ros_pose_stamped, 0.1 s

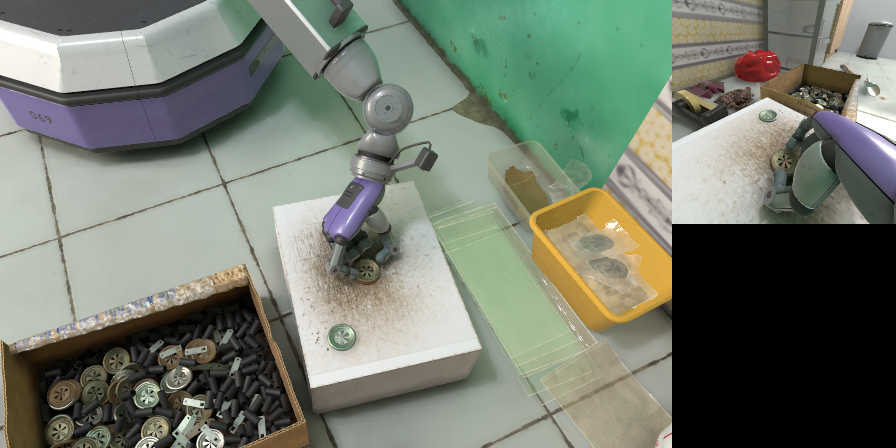R 653 -396 116, 45 -32 -84, -57 -82 0, 12, tips 17 25 104, 17 71 105, 7 33 78, -8 29 70, -17 31 62. Camera 756 -793 816, -21 54 -82, 93 36 0
pose: {position: {x: 0.6525, y: -0.3962, z: 0.1160}, orientation: {x: 0.915, y: -0.287, z: 0.271, w: 0.087}}
gripper: {position: 0.0123}
thumb: {thumb_x: 0.0173, thumb_y: 0.0246, thumb_z: 0.1040}
index: {index_x: 0.0171, index_y: 0.0708, index_z: 0.1051}
middle: {middle_x: 0.0067, middle_y: 0.0330, middle_z: 0.0777}
ring: {ring_x: -0.0081, ring_y: 0.0295, ring_z: 0.0703}
little: {little_x: -0.0174, little_y: 0.0313, little_z: 0.0622}

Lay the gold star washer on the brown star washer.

pose: {position: {x: 0.6522, y: -0.3961, z: 0.1158}, orientation: {x: 0.915, y: -0.287, z: 0.271, w: 0.087}}
gripper: {position: 0.0160}
thumb: {thumb_x: 0.0174, thumb_y: 0.0217, thumb_z: 0.1045}
index: {index_x: 0.0171, index_y: 0.0738, index_z: 0.1051}
middle: {middle_x: 0.0066, middle_y: 0.0332, middle_z: 0.0784}
ring: {ring_x: -0.0079, ring_y: 0.0295, ring_z: 0.0709}
little: {little_x: -0.0176, little_y: 0.0313, little_z: 0.0626}
